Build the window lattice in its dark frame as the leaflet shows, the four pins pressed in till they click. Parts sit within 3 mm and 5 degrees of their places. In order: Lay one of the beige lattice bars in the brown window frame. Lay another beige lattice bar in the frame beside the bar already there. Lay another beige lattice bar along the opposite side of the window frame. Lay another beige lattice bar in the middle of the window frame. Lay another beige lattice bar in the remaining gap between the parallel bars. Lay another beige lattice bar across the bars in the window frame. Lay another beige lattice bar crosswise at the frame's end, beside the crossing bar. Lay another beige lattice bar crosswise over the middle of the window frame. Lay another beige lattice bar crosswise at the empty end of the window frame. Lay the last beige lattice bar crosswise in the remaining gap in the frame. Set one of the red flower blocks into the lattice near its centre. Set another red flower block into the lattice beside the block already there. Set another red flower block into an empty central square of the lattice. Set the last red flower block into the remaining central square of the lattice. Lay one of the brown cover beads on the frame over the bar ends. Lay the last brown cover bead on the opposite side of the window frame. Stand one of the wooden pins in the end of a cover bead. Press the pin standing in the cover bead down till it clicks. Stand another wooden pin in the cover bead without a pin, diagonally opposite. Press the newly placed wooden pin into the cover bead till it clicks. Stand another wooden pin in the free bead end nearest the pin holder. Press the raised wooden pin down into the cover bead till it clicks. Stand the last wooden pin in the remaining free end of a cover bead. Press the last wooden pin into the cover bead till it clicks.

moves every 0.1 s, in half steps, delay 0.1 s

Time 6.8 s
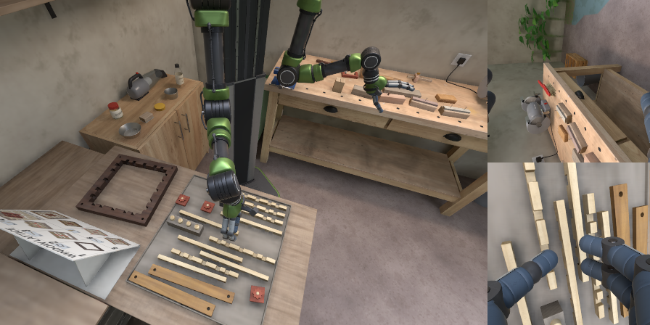C549 R497687327501592460465463414019t500481645i512518646m488518646e480631419 L677643470587542473460591512126t500575645i512426647m488426647e559635507

R471498424508500501500
R464498406510500503500
R463498397512500503500
R469498408520500502500
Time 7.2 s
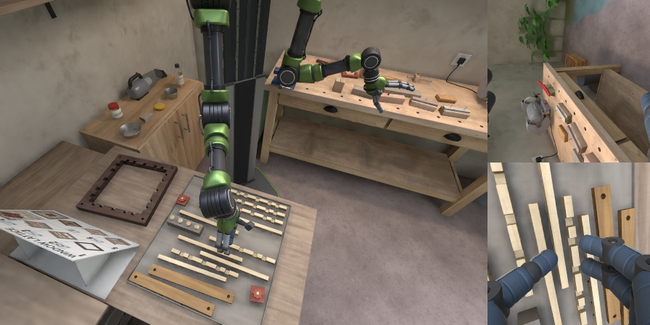C549 R493687314500593464465467413019t500481645i512518646m488518646e480625405 L677643470587542473460591512126t500575645i512426647m488426647e559635507

R481500436525498503500
R504510499527498505500
R526526556522498506500
R537542593517500505500
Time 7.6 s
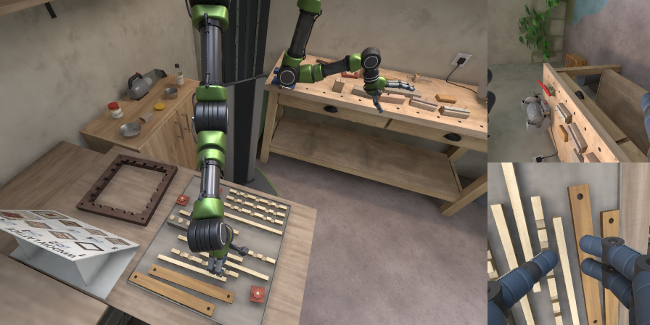C549 R489688302499597477466478409020t500481645i512518646m488518646e480610383 L677643469587542473460591513126t500575645i512426647m488426647e559635507

R539550602512500503500
R537558593510500503500
R532564579508500501500
R523564558
